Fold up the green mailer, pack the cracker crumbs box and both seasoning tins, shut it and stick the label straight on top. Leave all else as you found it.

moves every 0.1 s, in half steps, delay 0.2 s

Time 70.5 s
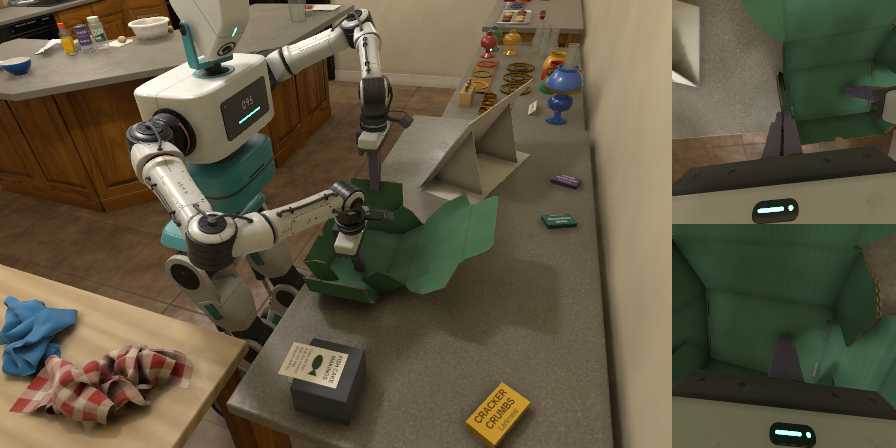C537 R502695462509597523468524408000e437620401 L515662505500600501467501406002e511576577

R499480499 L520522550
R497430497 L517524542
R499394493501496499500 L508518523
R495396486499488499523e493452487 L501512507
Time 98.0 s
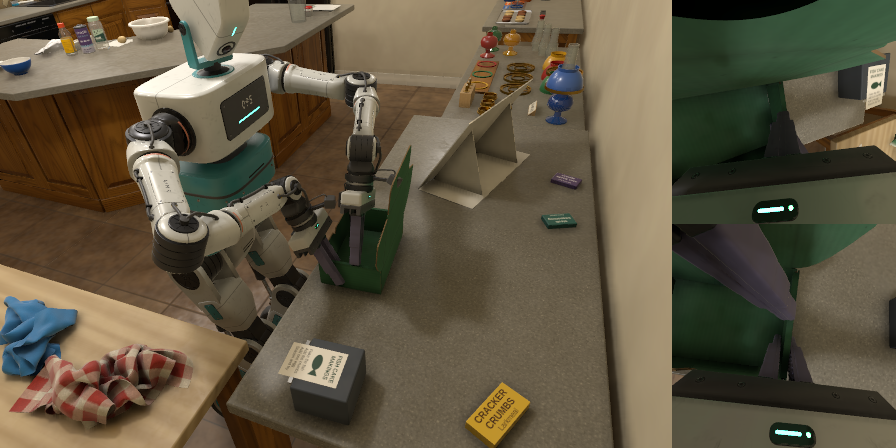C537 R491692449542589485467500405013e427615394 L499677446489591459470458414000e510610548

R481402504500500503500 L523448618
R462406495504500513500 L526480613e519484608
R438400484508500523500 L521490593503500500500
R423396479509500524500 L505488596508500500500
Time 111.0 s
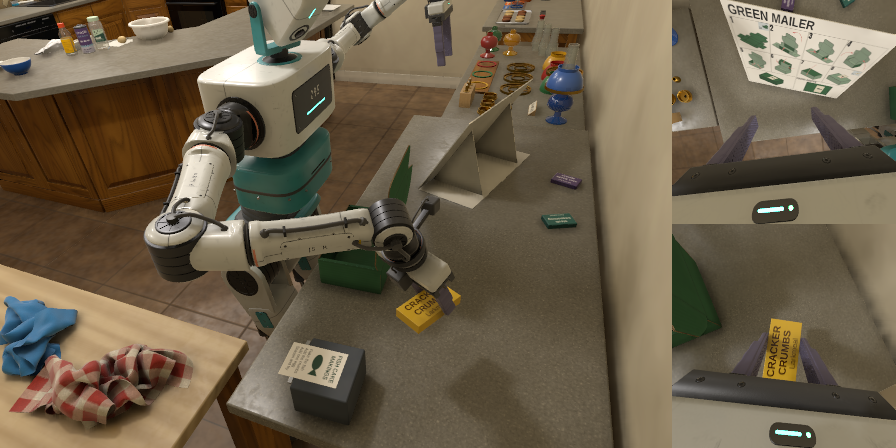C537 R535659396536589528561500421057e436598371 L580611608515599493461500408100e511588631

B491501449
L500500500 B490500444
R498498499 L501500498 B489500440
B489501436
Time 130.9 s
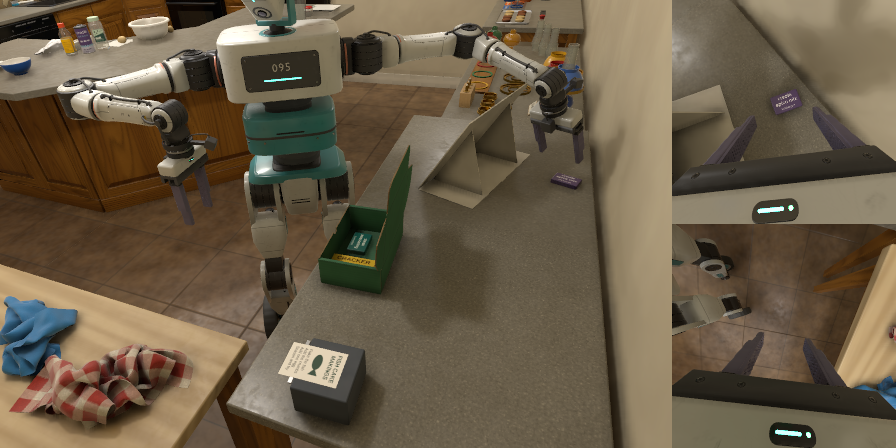C537 R400662484500600500467500406073e332593518 L660670549537590523561495421105e591594593

hold
hold
L502500499
hold
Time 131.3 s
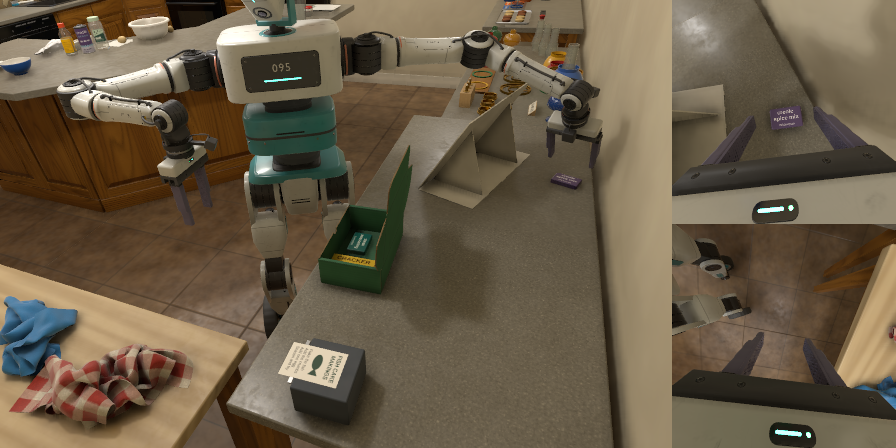C537 R400662484500600500467500405073e333593518 L668675552530589534575500434108e593595576

hold
L499500498
hold
hold
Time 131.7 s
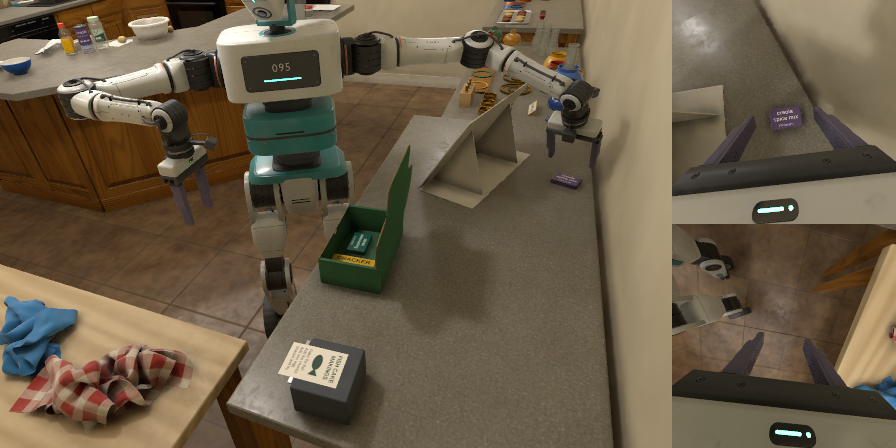C537 R400662484500600500467500405073e333593518 L668675552530589534575500433108e593595576

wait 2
L501532502500502500500
L501564504500504500497
L503576503
L502570501
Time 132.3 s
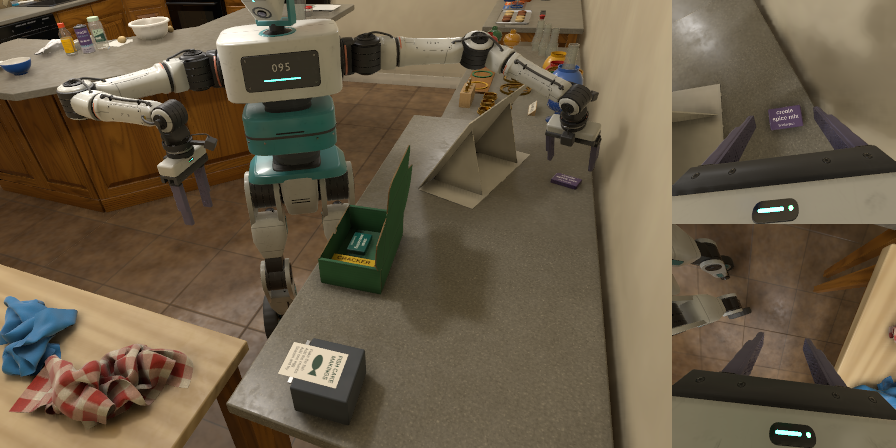C537 R400662484500600500467500405073e333593518 L668680552531589533574500433108e593595575

L500550500500500500491
L500526500
L500510500
hold
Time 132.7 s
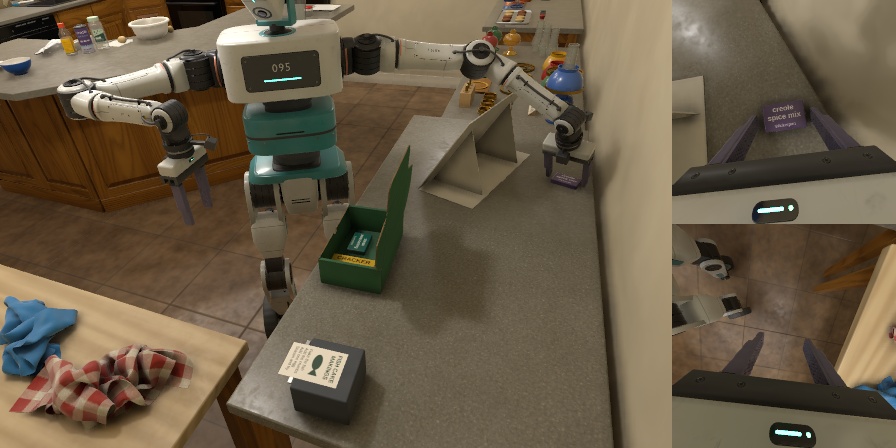C537 R400662484500600500467500405073e333593518 L669693552531589534573500432096e592600568

hold
L499500498500500500480
hold
hold
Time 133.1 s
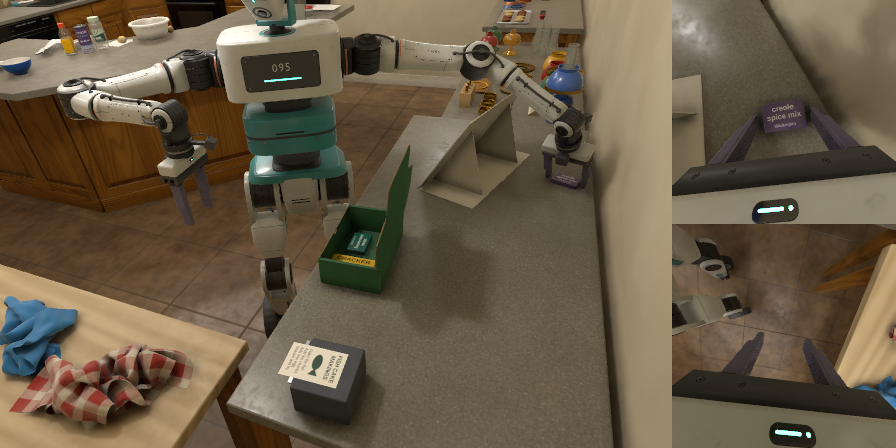C537 R400662484500600500467500406073e333593518 L669694552531589533573500432086e592600567

L500502500
L500502500500500500495
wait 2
L500462500
L495426497498502501500
L470424484497514503500
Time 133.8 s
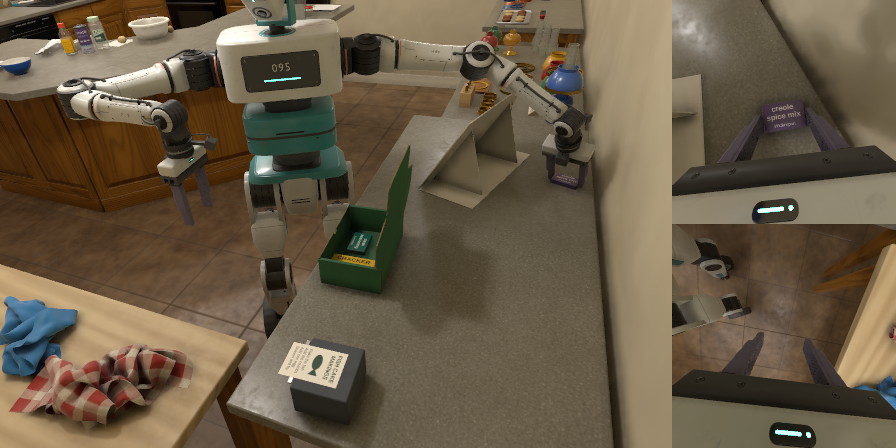C537 R400662484500600500467500405073e333593518 L669693552531589534573500432079e592600567

L446438466497526503500
L432442454495532504500
L416436450497536509500e490498564
L407430446500538513500e489506547
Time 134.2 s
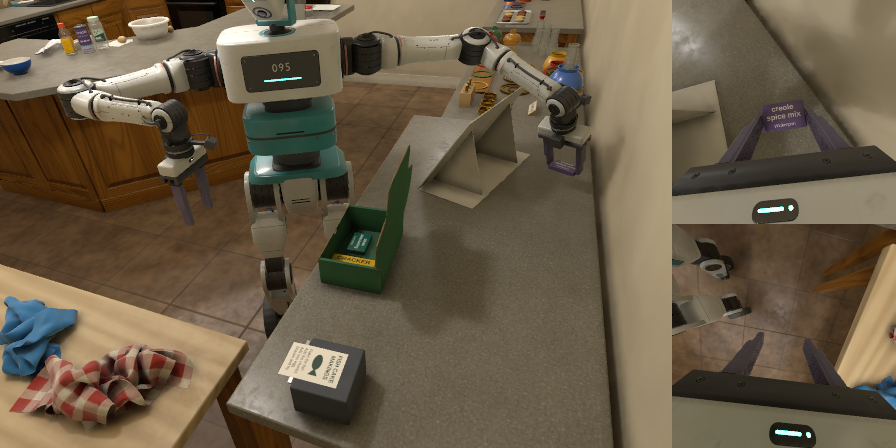C537 R400662484500600500467500405073e333593518 L661678547534590527564499423079e592595582

L404430443500538513500
L404432439498538513500
L406434436495538512500
L407434432493540511500
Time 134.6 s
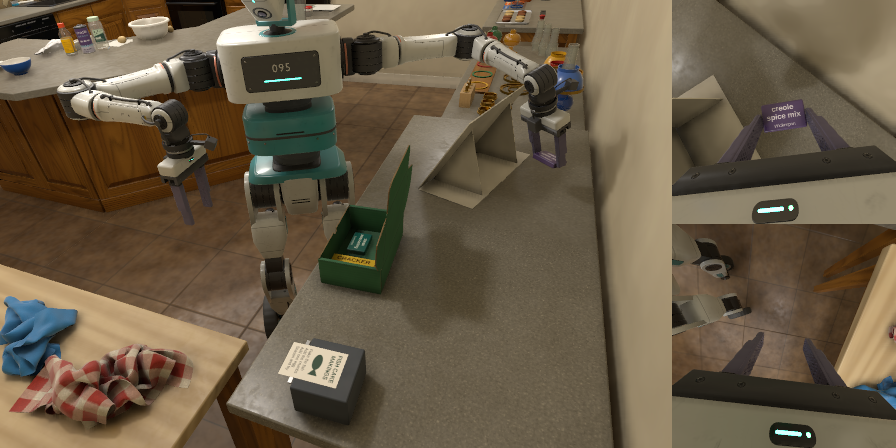C537 R400662484500600500467500405073e333593518 L638661533532594514536501407079e590595594

L407434432492540509500
L403434435492540507500
L401436440489542505500
L396438445489544505500
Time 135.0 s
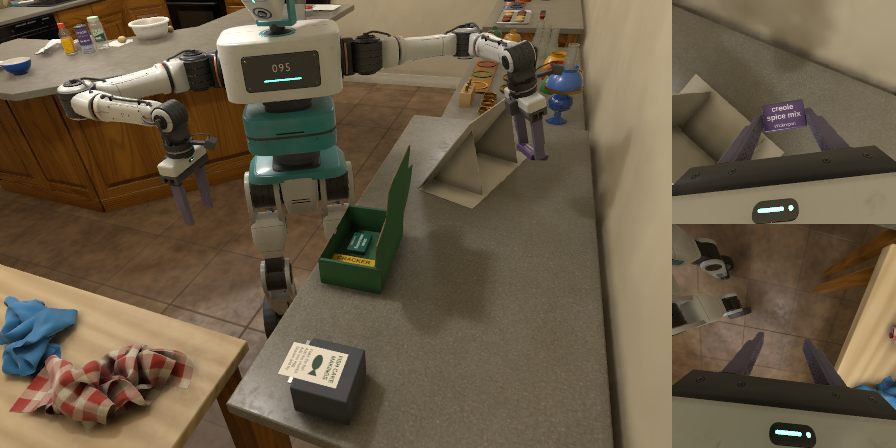C537 R400662484500600500467500405073e333593518 L621648521530596500510497401079e590594594

L391440455492542507500
L385446465494542508500
L379452478495540512500
L374458492500536513500
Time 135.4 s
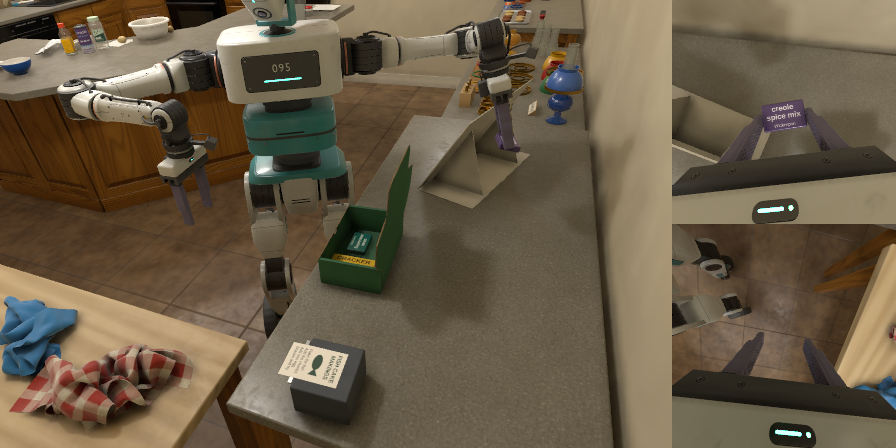C537 R400662484500600500467500405073e333593518 L598634510524596485479490403079e591594591

L371468503503532511500
L369480510508528512500
L367494515510524512500
L368506519514518511500
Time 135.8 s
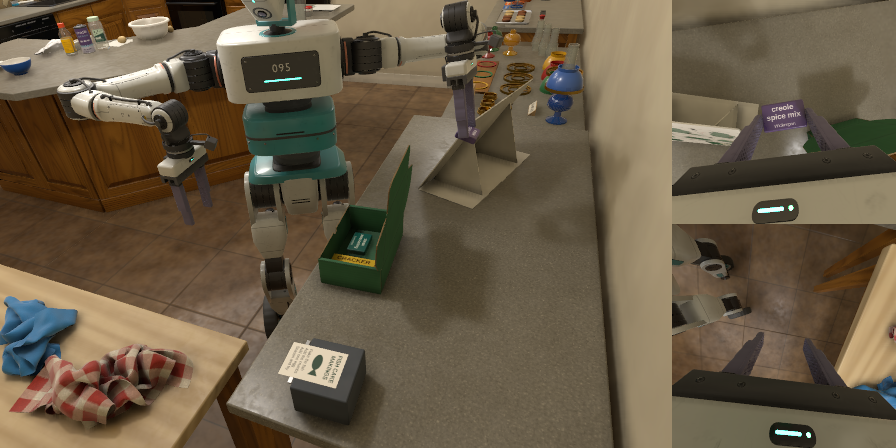C537 R400662484500600500467500405073e333593518 L571626509513597480456487411079e592592585

L369520516515510508500e496472418
L373536509516504504500e489464399
L378552497514498498500
L390568481510492493500
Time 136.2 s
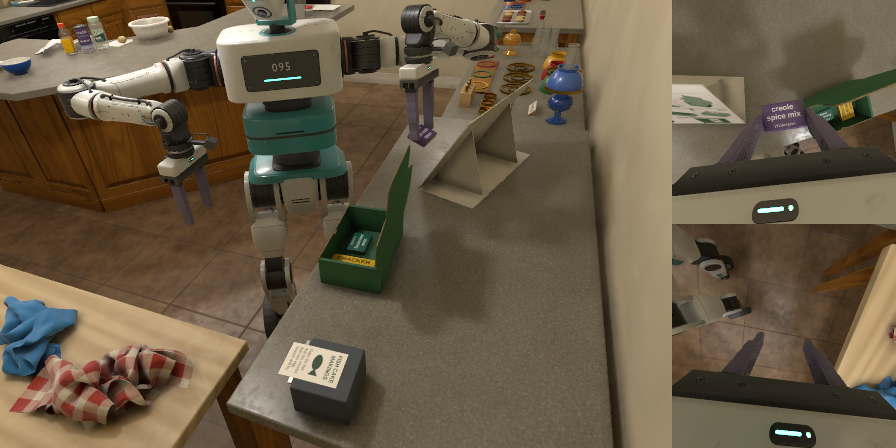C537 R400661484500600500467500405073e333592518 L543628512506599488447493416079e592588569

L407582461506486486500
L427592443500482479500
L447596428494480475500e412516372
L467596418490482474500e411522397
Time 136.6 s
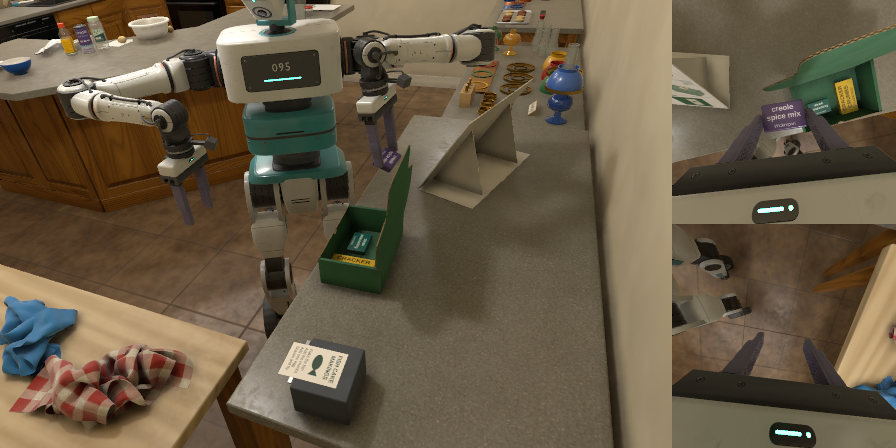C537 R400662484500600500467500405073e333592518 L521644506516599496453504412079e583583539

L488596410484486474500
L504588415480490477500
L511564438483496484500
L508540464489498491500
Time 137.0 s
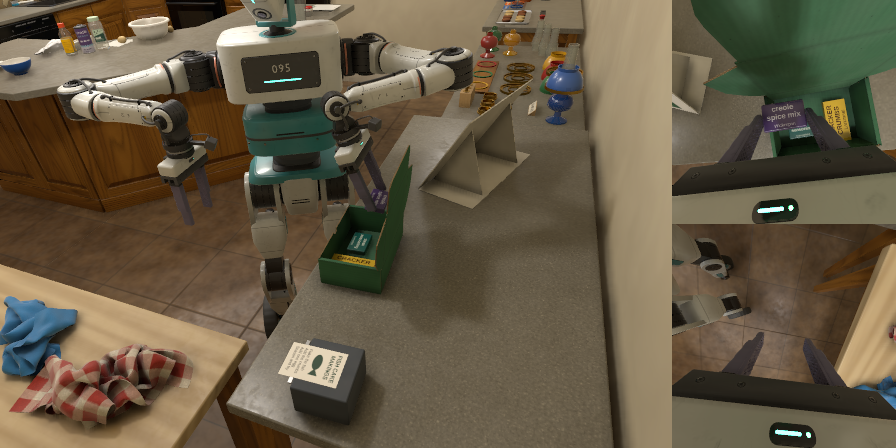C537 R400662484500600500467500405073e333593518 L516664488537592491466505406079e564589515

L504520484494500495500
hold
hold
hold
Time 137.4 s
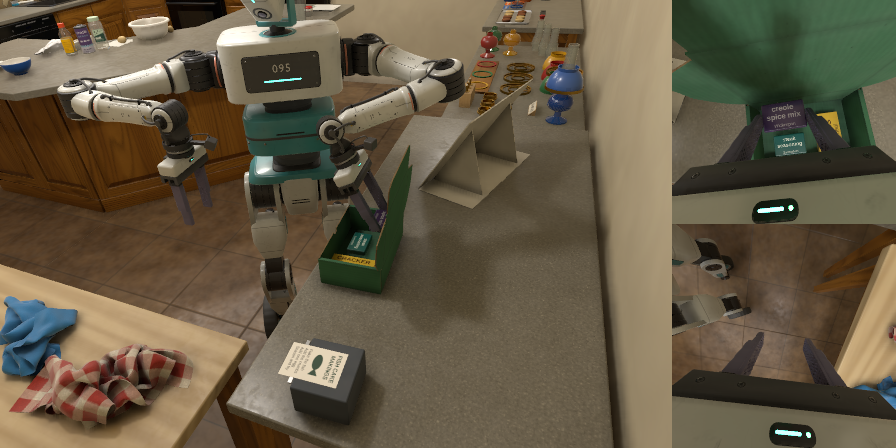C537 R400662484500600500467500405073e333593518 L518671481543589485467500406079e559593511

L500538500
L500576500
L499592498e486544494
L499586498e486538496
L500560500
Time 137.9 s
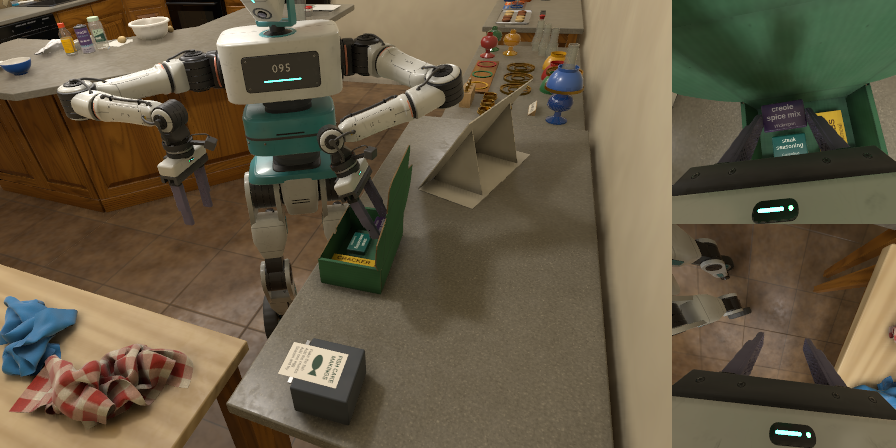C537 R400662484500600500467500406073e333593518 L518680481543589485467500406079e558598510

L501530502499500502516
L501510502
hold
hold
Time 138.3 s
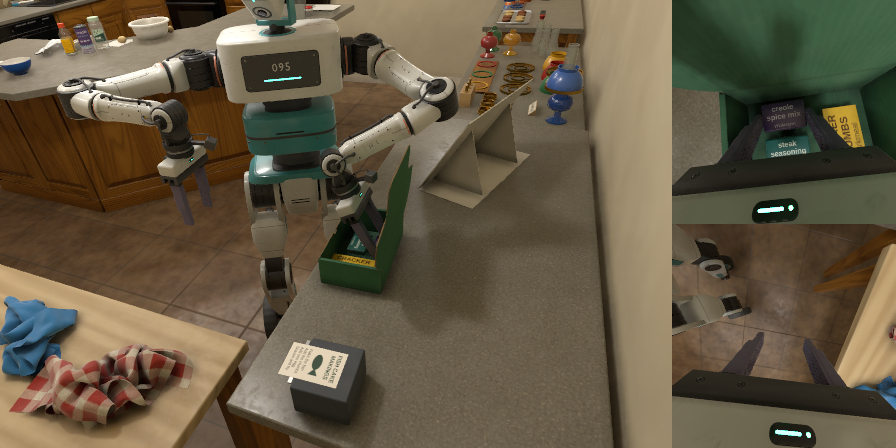C537 R400662484500600500467500406073e333592518 L518693481543589485467500406079e556604510

hold
hold
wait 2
L494444500
L490394503e506448498
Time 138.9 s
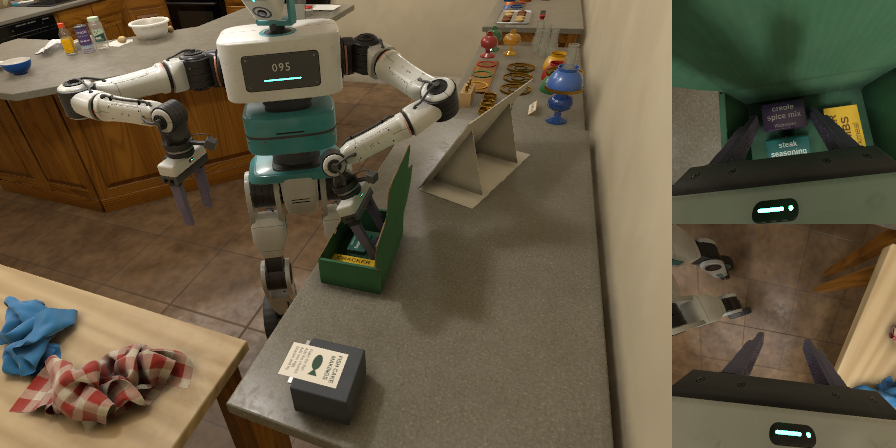C537 R400662484500600500467500405073e333592518 L518693481543589485467500406095e556605510

L490394503e508444500
L490418503502506499491e504454499
L473432500509536503500
L453436497516570510482
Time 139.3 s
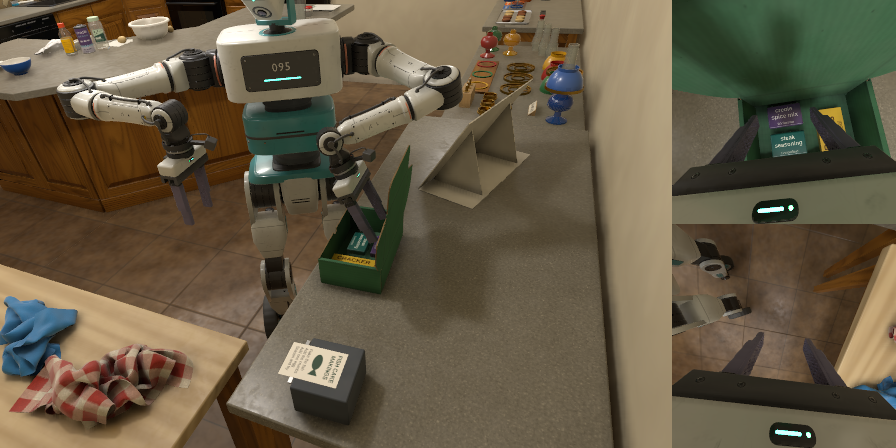C537 R400662484500600500467500405073e333593518 L516677481542589484467499406095e557596510

L445438498519586513500
L443440496519588513473
L443440496519588513500e523468520
L444440496519588515491e518470520
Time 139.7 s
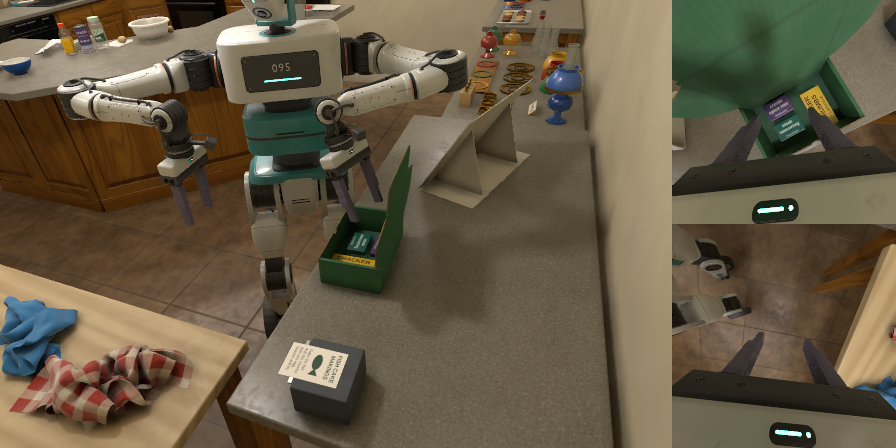C537 R400662484500600500467500405073e333593518 L506660481525594477424504436069e562586514

L444440496519588515500
L445442498517586514497
L457454496514568511500
L472472498508544506500
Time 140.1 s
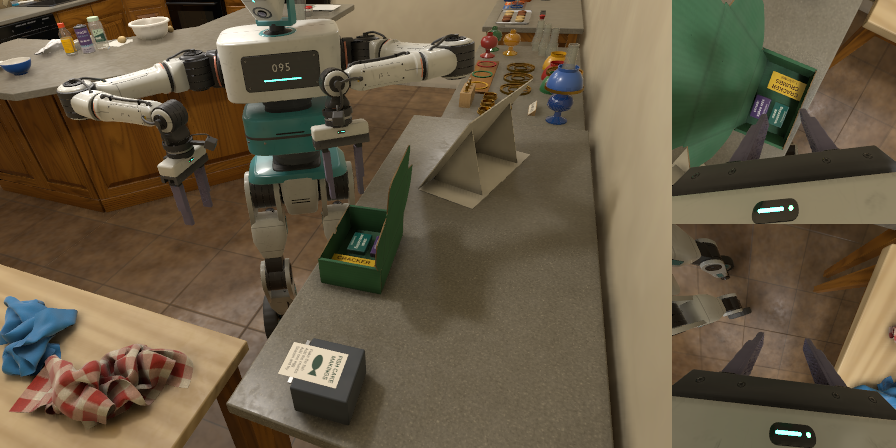C537 R400662484500600500467500405073e333593518 L493647480499598482400499497056e565582517

L487488500503522503500
hold
L500500500500500500500
hold
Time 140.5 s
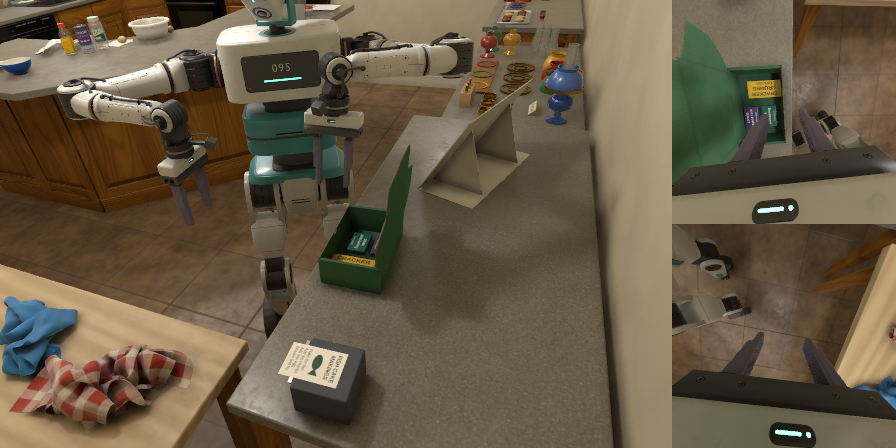C537 R400662484500600500467500406073e333593518 L488641480491599489404494526056e564582516

B500500499
B502500495
B506500486
B510500476
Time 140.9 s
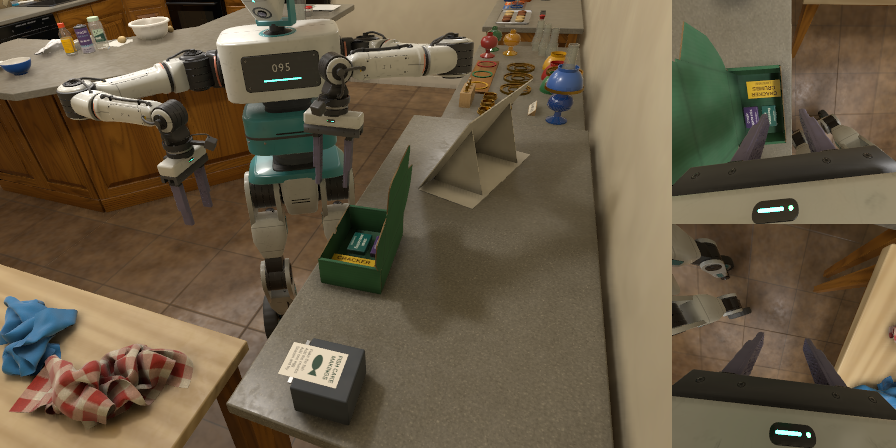C537 R400662484500600500467500406073e332593518 L488641480491599489404494526056e563582515

R497502499 B514500467
L499500498 B517499458
B521499449
R498500501 L497500499 B524499442
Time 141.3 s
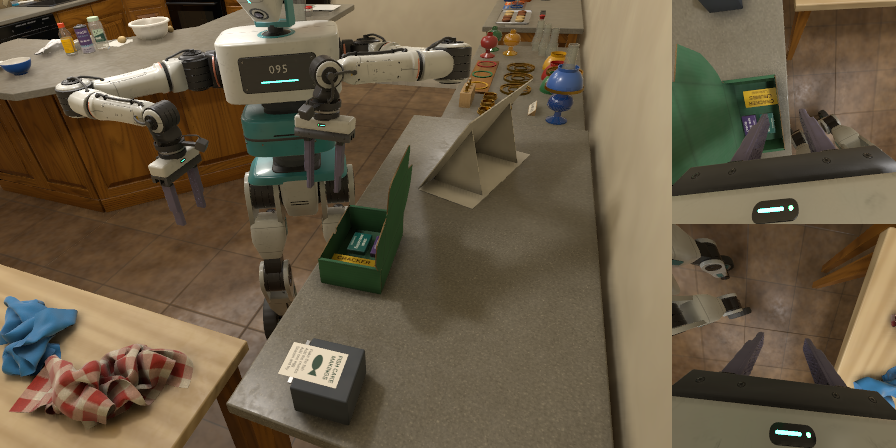C537 R394662484500600500461500408073e329593522 L481641474490599490405494532056e559582504

B526498436
B528498430
L498500501 B530498426
B532498423
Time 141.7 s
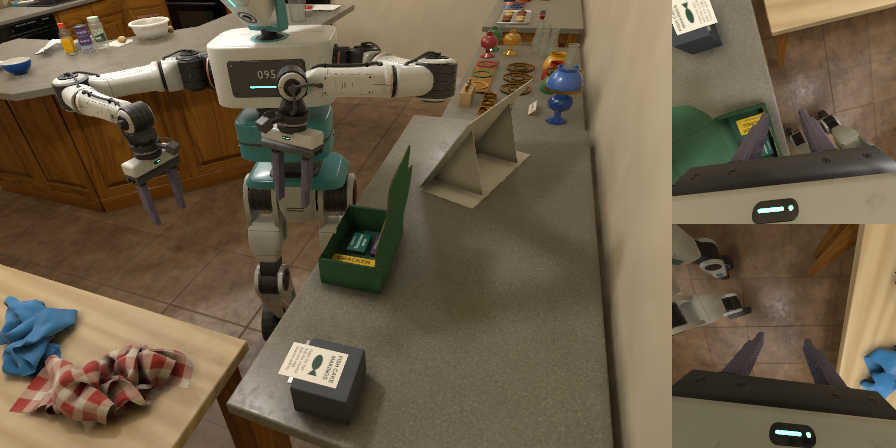C537 R377662486500600500446500416073e320593535 L462642460488599492412494548056e544582477

B533498422
B532498421
B532497422
B531497424
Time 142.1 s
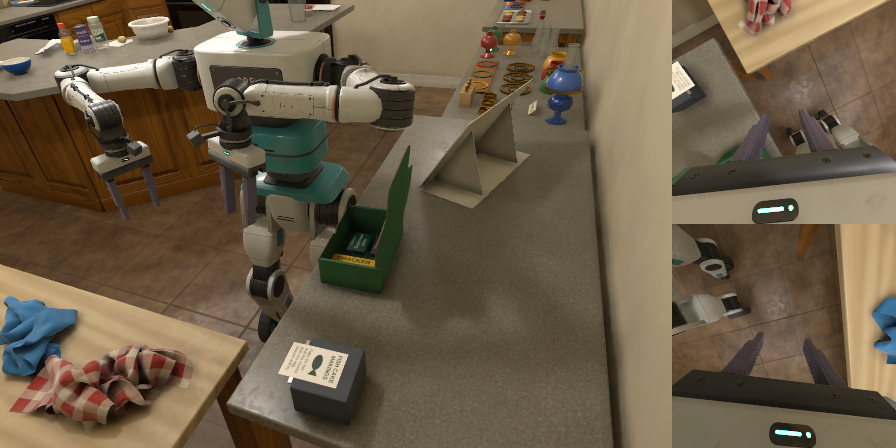C537 R357662493500600500427500431073e312593554 L433642448487599495426494567056e516582445

B530498427
B528498432
B525499438
B522499444
